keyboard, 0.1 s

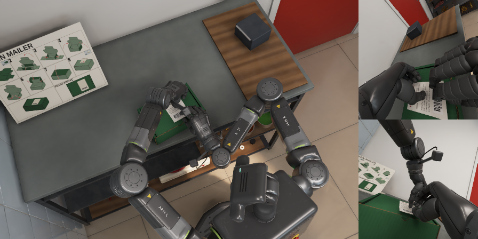R -28 1215 563, -55 53 65, -13 -82 56, 16, tips 15 31 124, 21 62 125, 4 62 125, -13 62 122, -27 65 109. L -49 1237 643, -1 100 5, -52 3 -86, 31, tips 15 -23 124, 21 -69 125, 4 -69 125, -12 -70 121, -28 -72 109. Base. Camera 2191, -4 91 41, 100 4 0

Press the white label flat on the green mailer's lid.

L> z3 thumb 0 -1 0
